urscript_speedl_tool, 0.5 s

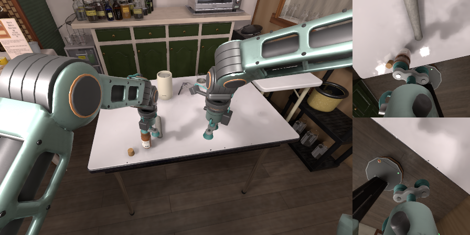R 115 422 378, -2 100 -2, 50 2 87, 40. L -107 529 468, -3 100 2, 94 3 -34, 0. Camera 641, 0 69 72, 100 0 0

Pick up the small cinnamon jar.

speedl(in_tool([0.000, 0.000, 0.000, 0.00, 0.00, 0.00]), a=5) # right
rq_move(0) # right
speedl(in_tool([-0.140, -0.086, -0.054, 0.28, 0.29, 0.00]), a=5) # left
rq_move(255) # left
